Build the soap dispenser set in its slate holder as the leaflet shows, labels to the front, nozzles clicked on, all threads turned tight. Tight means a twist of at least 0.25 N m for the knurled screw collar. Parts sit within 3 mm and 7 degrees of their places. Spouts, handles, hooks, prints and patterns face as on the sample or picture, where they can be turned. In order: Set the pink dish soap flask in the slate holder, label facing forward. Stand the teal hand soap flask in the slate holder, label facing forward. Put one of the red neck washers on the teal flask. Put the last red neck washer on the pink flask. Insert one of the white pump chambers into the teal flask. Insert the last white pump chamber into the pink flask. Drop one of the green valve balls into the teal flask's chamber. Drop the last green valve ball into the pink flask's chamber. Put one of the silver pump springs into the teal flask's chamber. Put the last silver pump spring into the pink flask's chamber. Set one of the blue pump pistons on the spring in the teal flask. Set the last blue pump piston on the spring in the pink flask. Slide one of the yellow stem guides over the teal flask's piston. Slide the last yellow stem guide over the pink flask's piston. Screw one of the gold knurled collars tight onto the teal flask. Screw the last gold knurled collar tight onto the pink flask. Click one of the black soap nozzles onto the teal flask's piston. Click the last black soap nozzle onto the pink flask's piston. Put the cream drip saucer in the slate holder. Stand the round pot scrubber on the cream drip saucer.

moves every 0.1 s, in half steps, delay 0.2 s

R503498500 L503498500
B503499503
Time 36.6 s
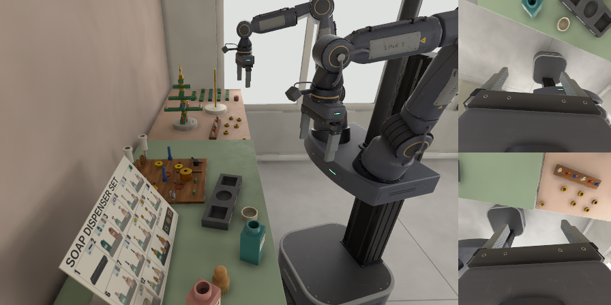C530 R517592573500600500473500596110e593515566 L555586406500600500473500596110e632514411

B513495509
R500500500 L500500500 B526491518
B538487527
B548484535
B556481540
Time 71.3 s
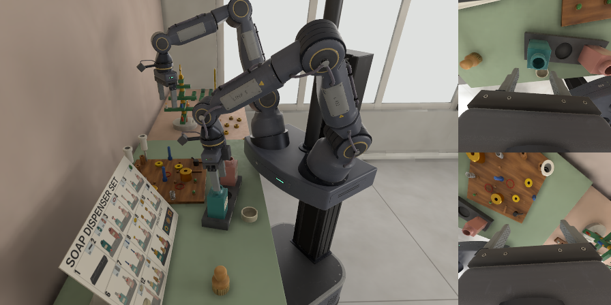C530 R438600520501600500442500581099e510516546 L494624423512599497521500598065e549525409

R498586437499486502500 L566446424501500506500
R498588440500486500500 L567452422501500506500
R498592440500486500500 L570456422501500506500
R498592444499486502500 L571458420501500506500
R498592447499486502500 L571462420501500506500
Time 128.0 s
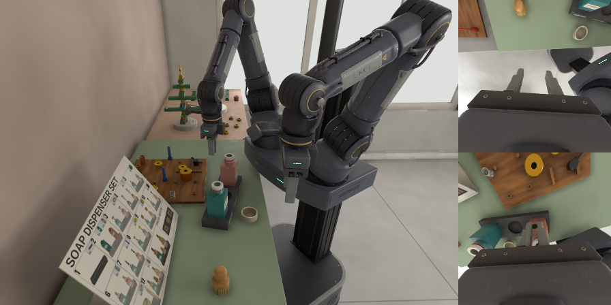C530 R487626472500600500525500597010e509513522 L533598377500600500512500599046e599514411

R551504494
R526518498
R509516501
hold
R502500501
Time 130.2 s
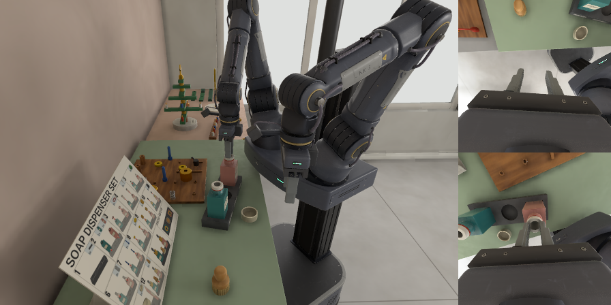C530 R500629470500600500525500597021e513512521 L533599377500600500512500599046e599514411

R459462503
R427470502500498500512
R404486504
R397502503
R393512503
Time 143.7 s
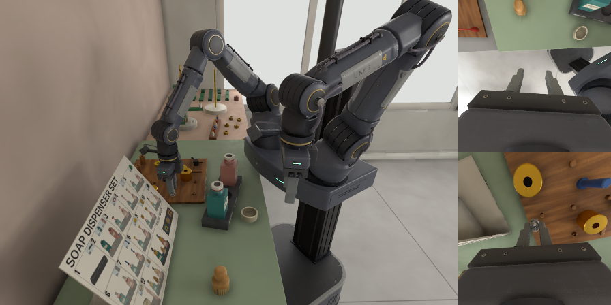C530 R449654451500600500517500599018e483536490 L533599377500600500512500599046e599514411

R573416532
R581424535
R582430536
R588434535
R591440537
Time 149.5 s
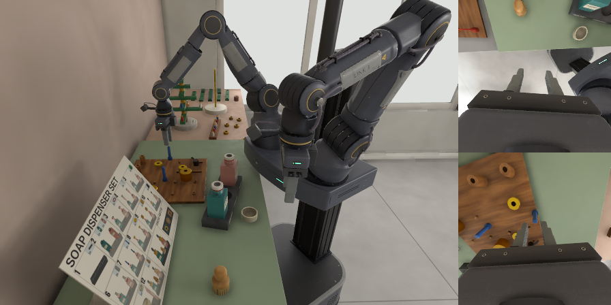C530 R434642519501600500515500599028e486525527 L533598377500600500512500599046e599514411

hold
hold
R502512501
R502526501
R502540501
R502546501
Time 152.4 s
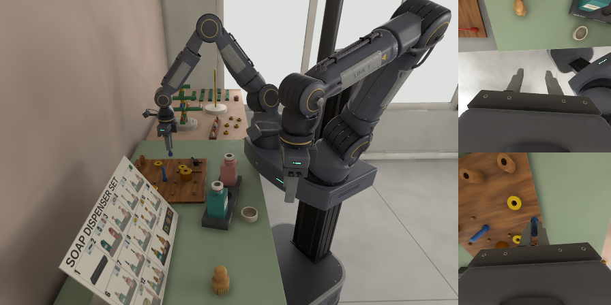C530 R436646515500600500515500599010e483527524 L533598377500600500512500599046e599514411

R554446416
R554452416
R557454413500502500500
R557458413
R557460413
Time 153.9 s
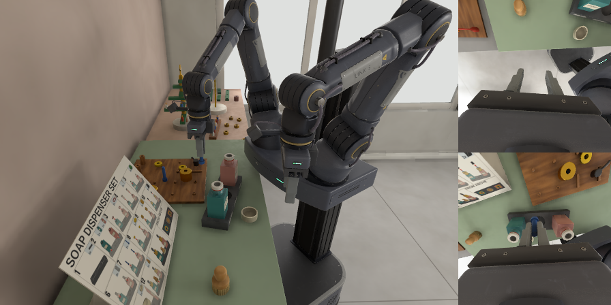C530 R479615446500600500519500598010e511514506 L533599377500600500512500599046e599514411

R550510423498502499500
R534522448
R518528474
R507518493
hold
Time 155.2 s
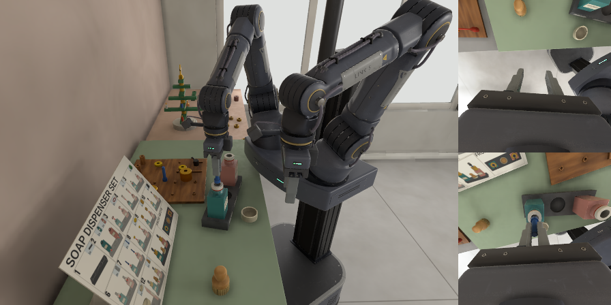C530 R490618427500600500519500598011e515519489 L533599376500600500512500599046e599514411

R500500503
R500502503
R503506502
R503508502
R502508501
R500508503
R500510503
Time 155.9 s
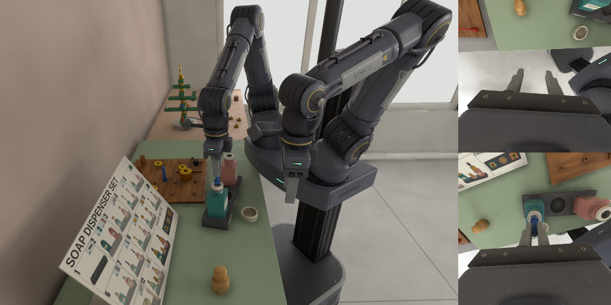C530 R491620427500600500519500598011e515519489 L533599376500600500512500599046e599514411

R500510503
R500510503
R500510503
R500512503
R500512503
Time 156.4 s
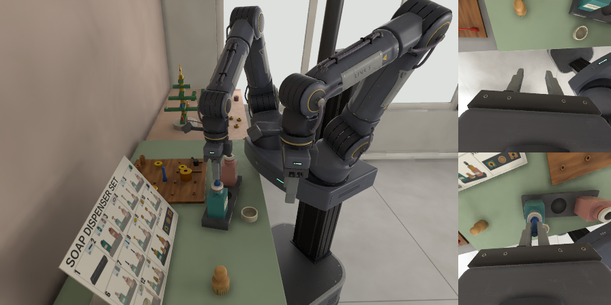C530 R490622427500600500519500598011e514520488 L533599376500600500512500599046e599514411

R500512503
R500510503
R500512503
R500512503
R500512503
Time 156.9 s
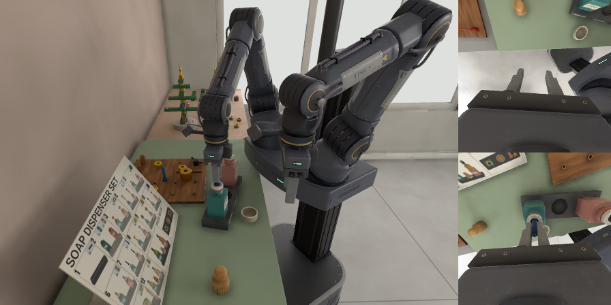C530 R490625427500600500519500598011e514521487 L533599376500600500512500599046e599514411

hold
R500500503
hold
hold
hold
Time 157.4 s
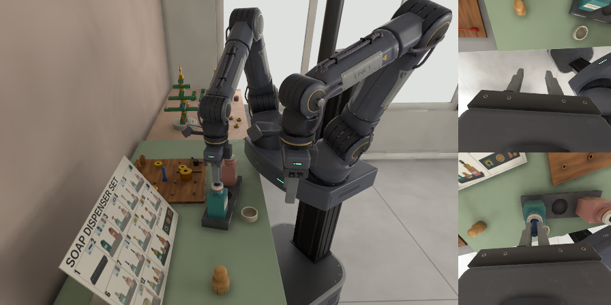C530 R490625427500600500519500598011e514521486 L533599376500600500512500599046e599514411

hold
hold
R500500503500500500510
hold
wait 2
R502496501
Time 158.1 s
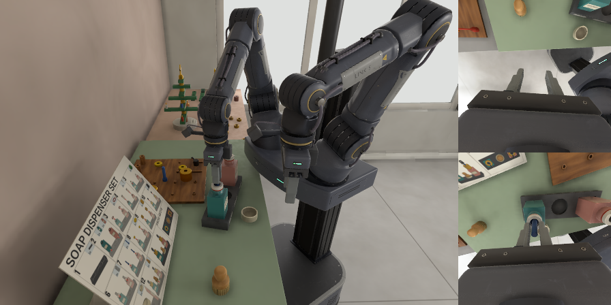C530 R490625427500600500519500598021e514521486 L533599376500600500512500599046e599514411

R502484501
R500466503
R498440506
R494418508500500500506
R478416524
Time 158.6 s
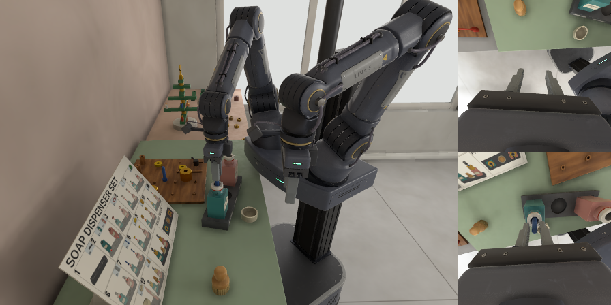C530 R490621427500600500519500598021e514520488 L533599376500600500512500599046e599514411

R458428542
R440458561
R428486571
R426512573
R424526573500502500500
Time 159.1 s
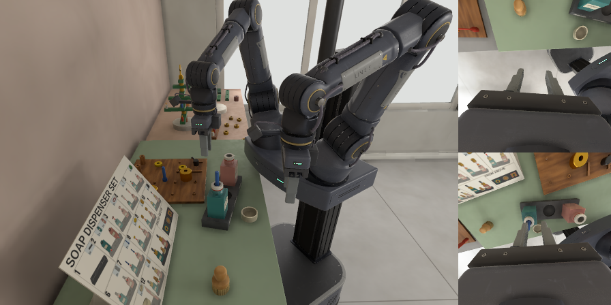C530 R481604436500600500519500598027e513515500 L533599377500600500512500599046e599514411

R426536573
R429540570
R430544568
R432548565
R434554566
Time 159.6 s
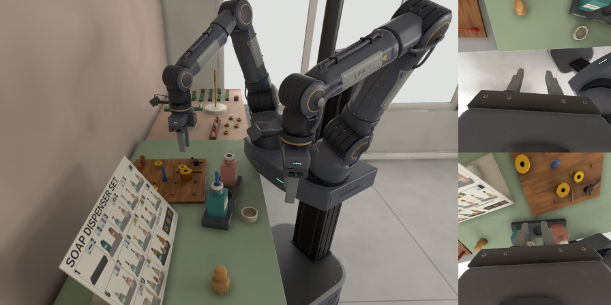C530 R461613455501600500520500598027e506516507 L533598377500600500512500599046e599514411

R436556563
R438558559499502502500
R440564558
R450568550
R457570543
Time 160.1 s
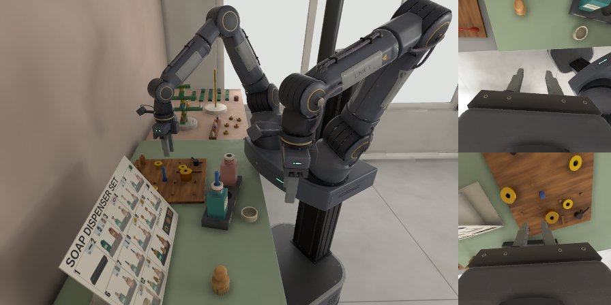C530 R446626469501600500521500598027e495521508 L533598377500600500512500599046e599514411

R473558528
R488542514
R498522503
R500508503
hold
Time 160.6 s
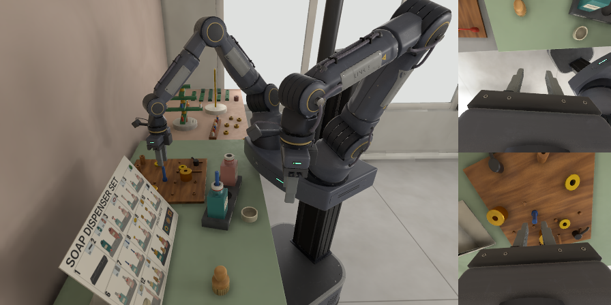C530 R436643478500600499521500598027e485528506 L533598377500600500512500599046e599514411

hold
hold
hold
R503500500
R504500498
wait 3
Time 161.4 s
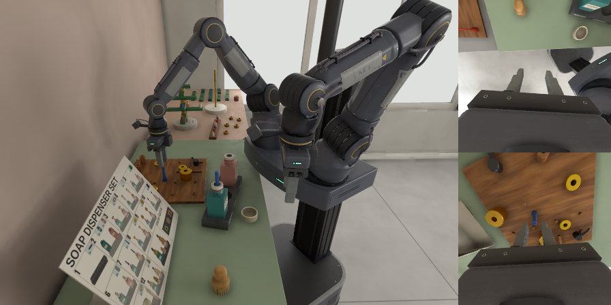C530 R436643478500600499521501598027e484529506 L533598377500600500512500599046e599514411

R500512503
R499526502
R499540502
R500544503
R502538501
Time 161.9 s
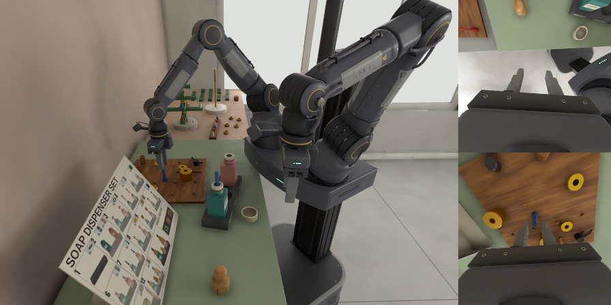C530 R436646478500600500521500598027e483530505 L533598377500600500512500599046e599514411

R502526501
hold
R502502501
hold
R502500501502500501473
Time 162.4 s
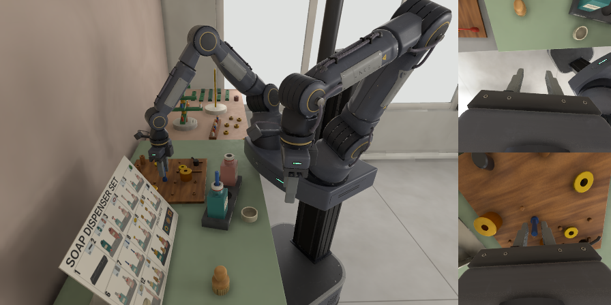C530 R436654478500600500521500598027e479534502 L533598377500600500512500599046e599514411

hold
hold
hold
hold
hold
hold
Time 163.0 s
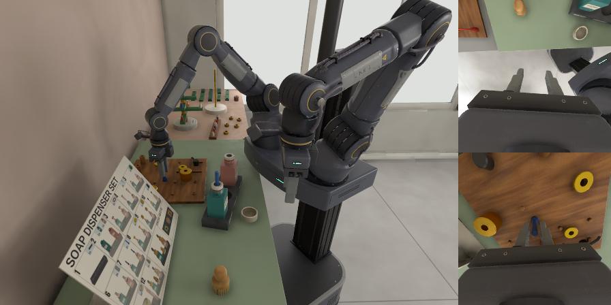C530 R436654478500600500521500598014e479534502 L533598377500600500512500599046e599514411

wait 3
R502482501
R507462500
R526438498
R546426498500502500500
R563422493
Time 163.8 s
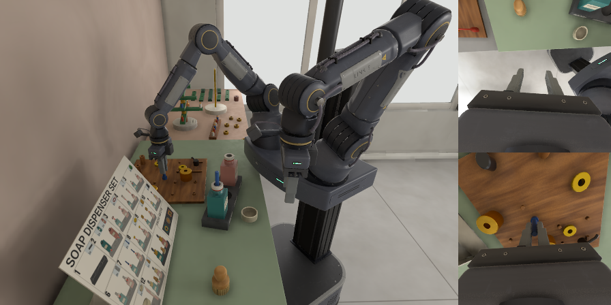C530 R436651478500600500521500598011e481532503 L533599377500600500512500599046e599514411

R576424493
R585432491
R587438491
R592442491500502497500
R595444491
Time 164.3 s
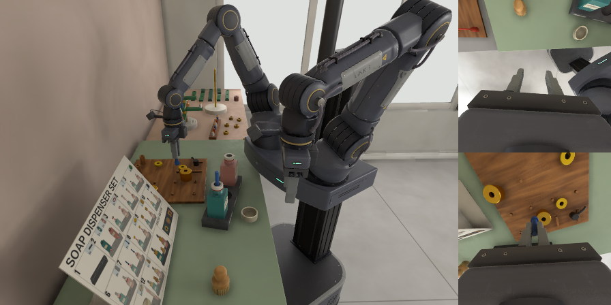C530 R453632476499600500522500598011e498519511 L533598377500600500512500599046e599514411

R596448492
R599452492500502500500
R600460490
R600466490
R597484490
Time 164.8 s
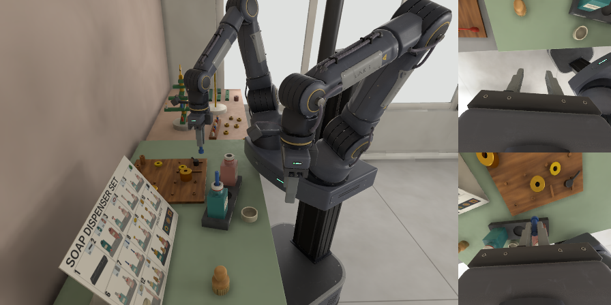C530 R477618474500600500523500597011e513512524 L533598377500600500512500599046e599514411

R586502492
R558520494
R531526498
R510520500
hold
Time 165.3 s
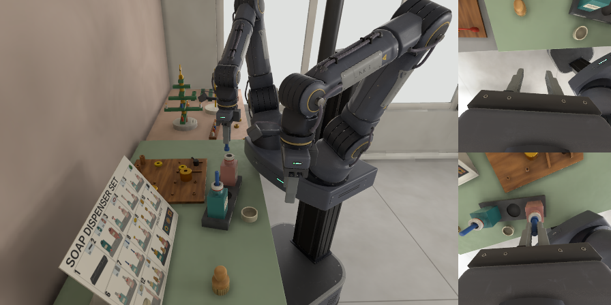C530 R499616471499600500524500597011e519511531 L533598377500600500512500599046e599514411

R500500503
hold
hold
hold
R502500501
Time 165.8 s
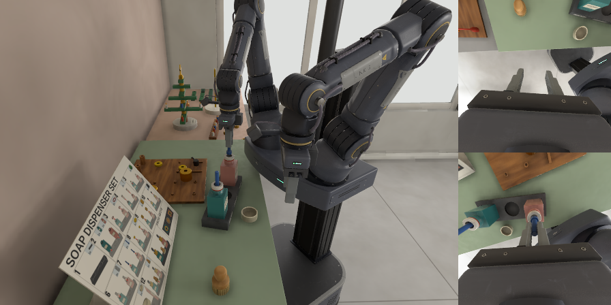C530 R500619471500600500524500597011e519511529 L533599377500600500512500599046e599514411

R500502500
R501506498
R502508501
R502510501
R500510503
R500510503
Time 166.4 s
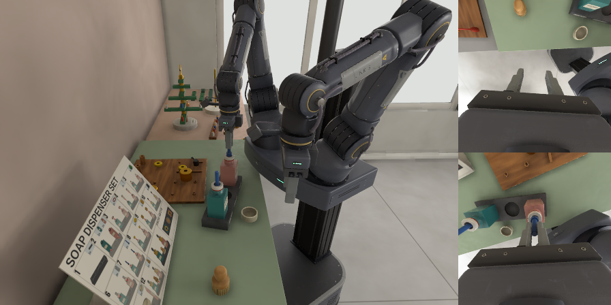C530 R500620470500600500524500597011e518511527 L533599377500600500512500599046e599514411

R500508503
R502510501
R502510501
R502510501
R502510501
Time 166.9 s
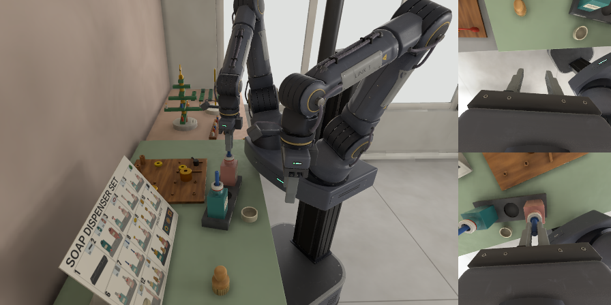C530 R500623470500600500524500597011e518511525 L533598377500600500512500599046e599514411

R502512501
R502512501
R502512501
R500510503
R500512503
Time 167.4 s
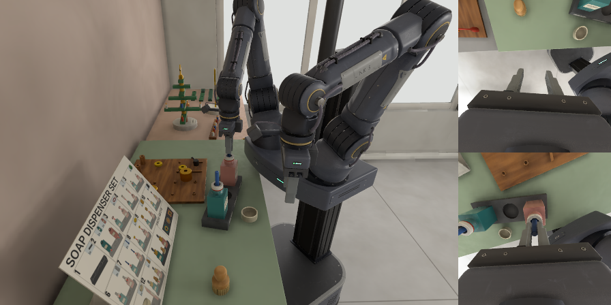C530 R500625470500600500524500597011e518511523 L533599377500600500512500599046e599514411

R502500501
hold
hold
R500500503
hold
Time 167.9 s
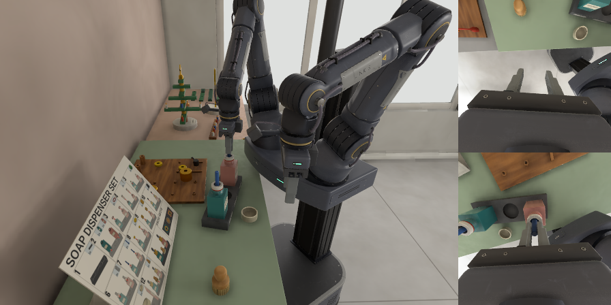C530 R500625470500600500524500597011e518511523 L533599377500600500512500599046e599514411

hold
R500500503500500500510
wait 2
R503500502
hold
R502486501
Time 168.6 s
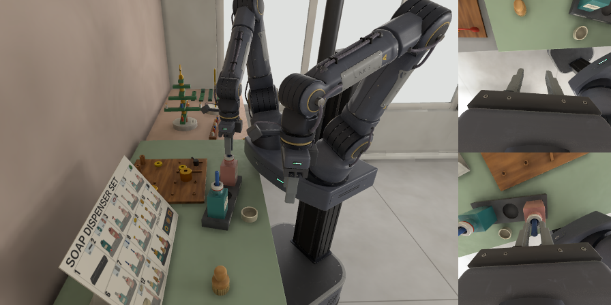C530 R500625470500600500524500597021e517511523 L533599377500600500512500599046e599514411

R500470503
R498446503
R495422504500500500528
R476422513
R448434525
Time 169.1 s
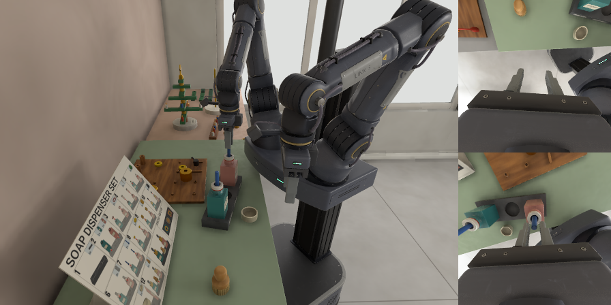C530 R500617471500600500524500597021e518511528 L533598377500600500512500599046e599514411

R425466537
R413496544
R409518546
R406530546
R407540545
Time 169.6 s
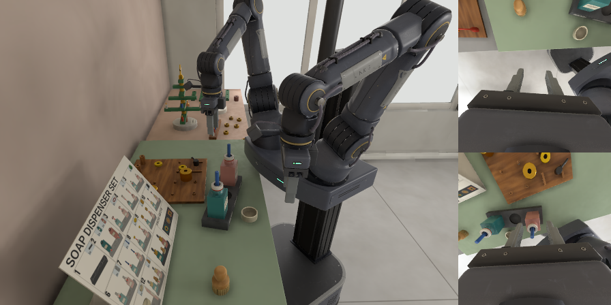C530 R483607478500600500524500597049e518512539 L533598377500600500512500599046e599514411

R411546543
R412548541
R414552542500498503500
R416554539
R419556538
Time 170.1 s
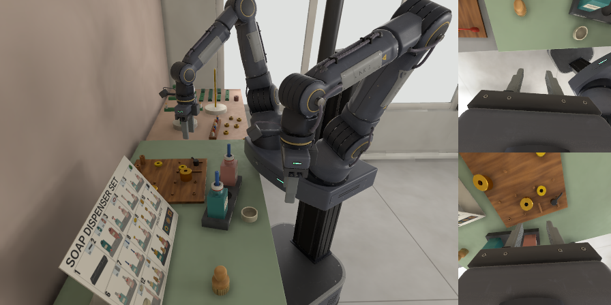C530 R460618489501600500524500597049e511513529 L533598377500600500512500599046e599514411

R419560538
R422560538
R426564536500498500500
R427568534
R436570531
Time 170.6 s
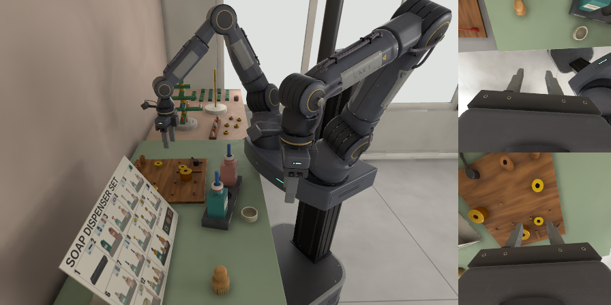C530 R438634499500600500523500597049e494520518 L533598377500600500512500599046e599514411

R447572526
R462564519
R479548509
R492528504
hold
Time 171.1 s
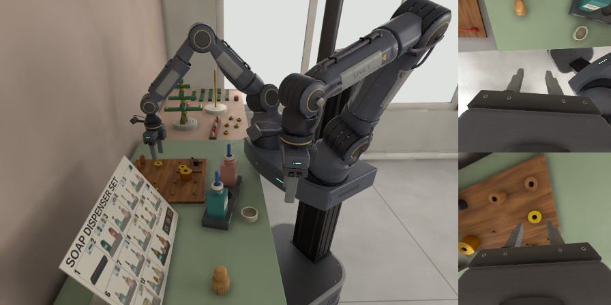C530 R424652506501600500522500598049e476534515 L533598377500600500512500599046e599514411

hold
hold
R502500501
R502514501
R502528501
R500532500
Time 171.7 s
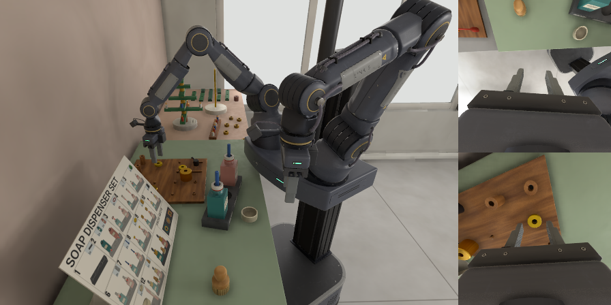C530 R424654506500600500522500598049e474536515 L533598377500600500512500599046e599514411

R502528501
R502516501
R503504500
hold
R503498500500500500479
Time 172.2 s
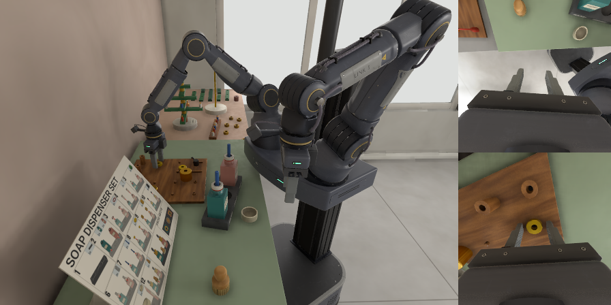C530 R424661506500600500522500598049e471540514 L533598377500600500512500599046e599514411

hold
R502500501
hold
hold
hold
hold
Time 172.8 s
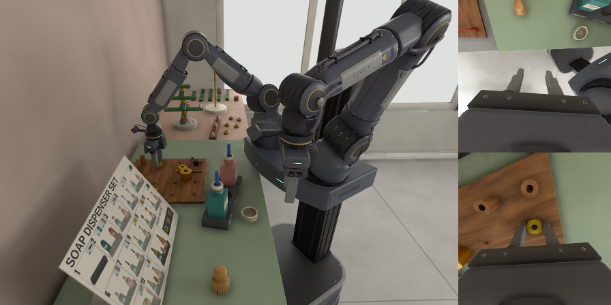C530 R424661506500600500522500598032e471540513 L533598377500600500512500599046e599514411

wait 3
R504480498
R507460493
R522440476
R538430461
R549426444
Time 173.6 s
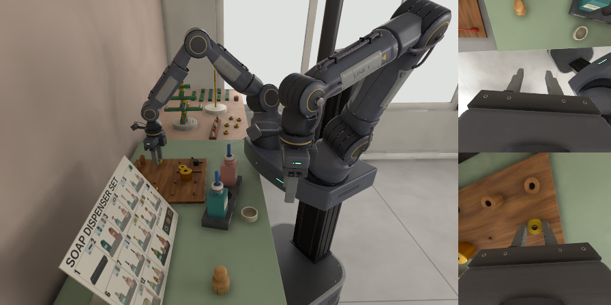C530 R425656505500600500522500598032e473538514 L533598377500600500512500599046e599514411

R558432436500498500500
R561438431
R565440429
R566442427
R566446427
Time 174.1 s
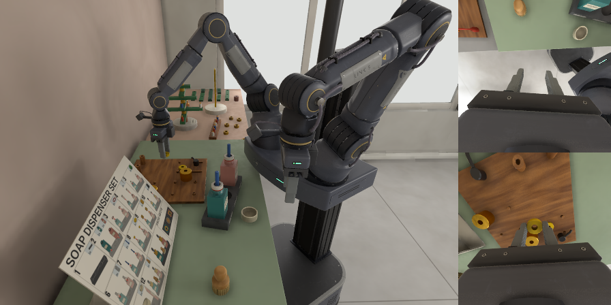C530 R438639489500600500521500598032e487525511 L533598377500600500512500599046e599514411

R565450426
R566450424
R567452425500498500500
R569452424
R566456424
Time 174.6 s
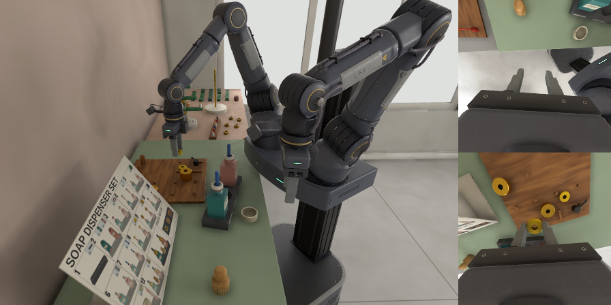C530 R455625469500600500521500598032e501518508 L533598377500600500512500599046e599514411

R568458421e539492476
R570460422e537494472
R570462422498498499500e532498471
R571466420
R570474422
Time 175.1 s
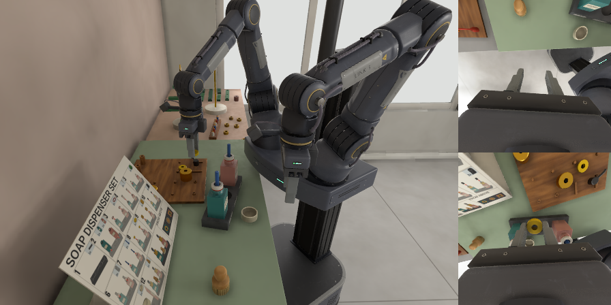C530 R470615451499600500520500598032e512515503 L533598377500600500512500599046e599514411

R570484422
R562498429
R542514454
R523524477
R506518495
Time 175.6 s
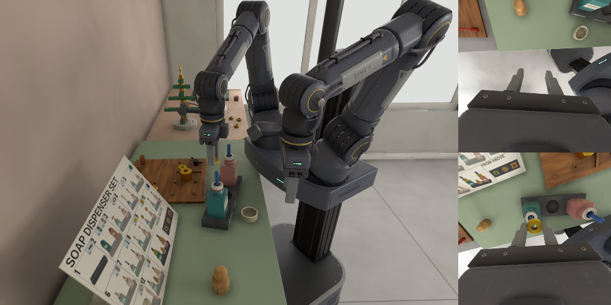C530 R489610429500600500519500598032e519516493 L533599376500600500512500599046e599514411

R502506501
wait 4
R499500504
hold
hold
hold
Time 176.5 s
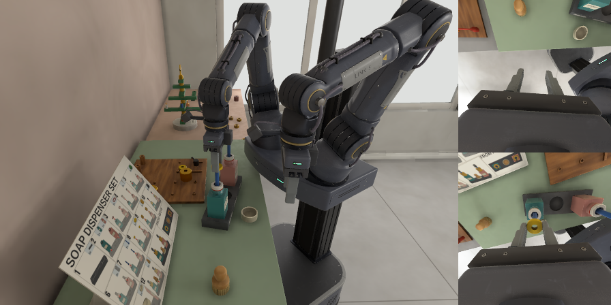C530 R491614427500600500519500598032e520518490 L533599376500600500512500599046e599514411

R500508503
R500518503
R500530503
R500538503
R500544503
R502546501
